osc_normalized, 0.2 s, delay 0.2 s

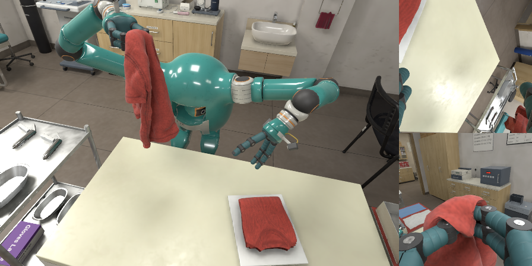R 523 -46 1337, 71 70 -9, 70 -71 0, 0, tips 0 -6 141, 12 6 144, -12 8 145. L 522 283 1026, 45 -55 -71, 50 -50 71, 126, tips 0 75 145, 12 -74 147, -12 -74 147. Base. Camera 1054 224 1545, -75 -14 -64, -22 97 5

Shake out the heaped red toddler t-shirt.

[0.000, 0.000, 0.000, 0.000, 0.000, 0.000, 1.00, 0.000, 0.000, 0.000, 0.000, 0.000, 0.000, 0.000, 0.000, 0.000, 0.000, 0.000, 0.000, 0.000, 0.000, 0.000, -1.00, 0.000, 0.000, 0.000, 0.000, 0.000, 0.000, 0.000, 0.000, 0.000, 0.000, 0.000, 0.000]
